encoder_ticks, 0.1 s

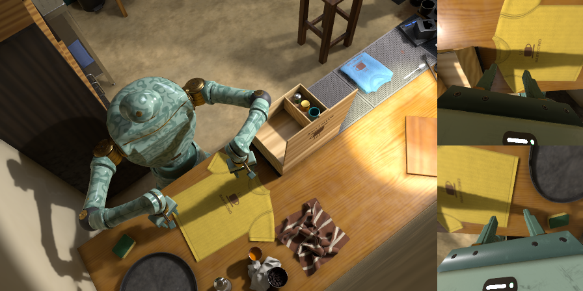R joints 116 40 -78 103 -129 134 0, 504 -182 234, 6 0 -100, 26 -96 1, 56. L joints 116 36 -79 95 -132 134 -9, 535 176 232, 6 1 -100, -35 -94 -3, 55. Torso joints 219. Base. Camera 1051 -73 1650, -43 15 -89, 58 80 -15
3370,2503,1165,3217,586,3575,2048,56,3366,2456,1153,3128,549,3577,1941,55,219,0,0,2048

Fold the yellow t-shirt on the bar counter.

3329,2492,1185,3192,539,3586,2255,52,3326,2447,1173,3087,508,3583,2124,52,219,0,0,2048
